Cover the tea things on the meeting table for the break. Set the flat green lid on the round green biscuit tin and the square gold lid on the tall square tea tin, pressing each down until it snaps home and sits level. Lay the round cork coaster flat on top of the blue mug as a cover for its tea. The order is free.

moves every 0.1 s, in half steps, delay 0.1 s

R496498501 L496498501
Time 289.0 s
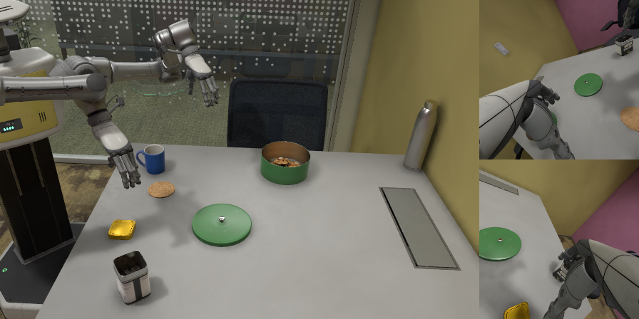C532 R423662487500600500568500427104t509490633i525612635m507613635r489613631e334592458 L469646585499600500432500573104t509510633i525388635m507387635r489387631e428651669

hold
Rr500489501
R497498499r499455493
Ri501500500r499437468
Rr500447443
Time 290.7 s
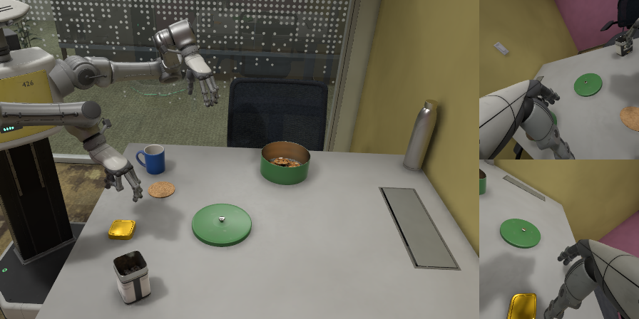C532 R419682490501600500588499452096t509495634i526607635m506608635r490543571e332602451 L469646585499600499432500573104t509510633i525388635m507387635r489387631e428651669

R479580513499462498500t500501500i500499500m500499500r499500500
R481580513501462497500t500499499i500503500m500502500r500500501
R480578511501464497500
R480574511499466498500
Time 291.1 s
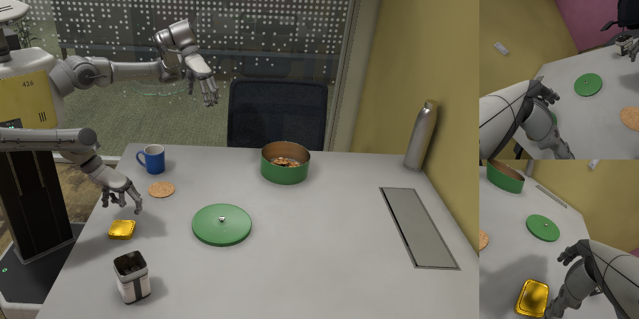C532 R416699493501600500597498477093t510497634i526607636m507606635r489543571e330613446 L469646585499600499432500573104t509510633i525388635m507387635r489387631e428651669

R484562509500472500500
R488544508502480499500
R493524504502488499500
R494508502
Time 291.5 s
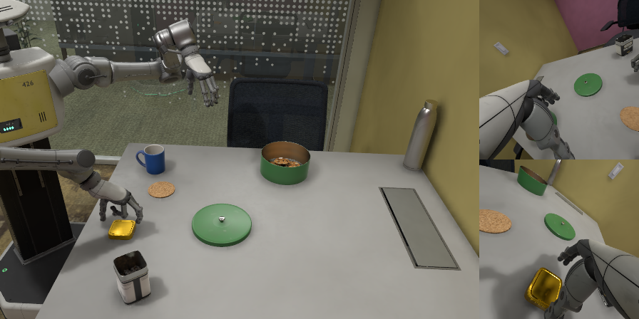C532 R413711495502600500600498496095t510495634i526607636m507607635r490544571e328621444 L469646585499600499432500573104t509510633i525388635m507387635r489387631e428651669

hold
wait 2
R497500499
hold
R497510499
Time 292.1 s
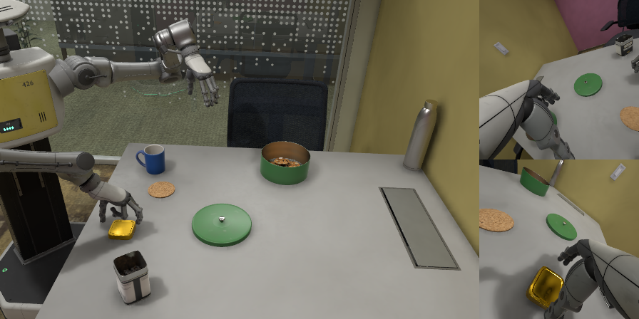C532 R413712495502600500600498497095t510495634i526607636m507607635r490544571e328622444 L469646585499600500432500573104t509510633i525388635m507387635r489387631e428651669

R496526499
R496534499500498500500
R496532499
R496528499
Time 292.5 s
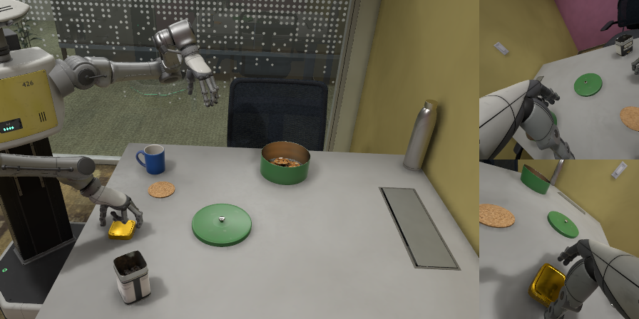C532 R413718494502600500600498497095t510495634i526607636m507607635r490544571e328627444 L469646585499600500432500573104t509510633i525388635m507387635r489387631e428651669

R496526499
R497518499
hold
R498500501499500498500
